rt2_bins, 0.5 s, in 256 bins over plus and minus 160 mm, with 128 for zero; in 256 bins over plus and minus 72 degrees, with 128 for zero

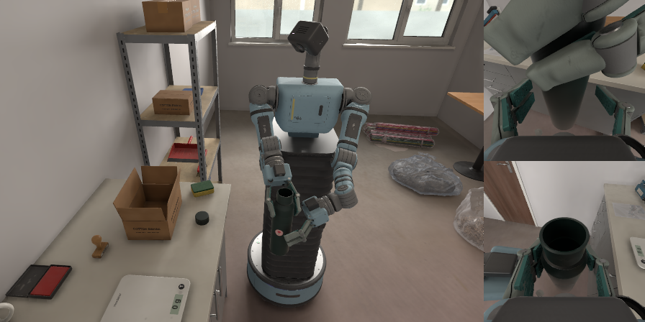R 580 -120 1120, 84 20 -50, 23 -97 0, 63. L 569 -122 1038, 28 -88 -37, -95 -30 0, 105. Camera 1231 -205 1695, -85 -6 -53, -7 100 0

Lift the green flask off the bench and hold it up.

0 128 128 128 128 128 128 169 130 124 126 128 128 128 117
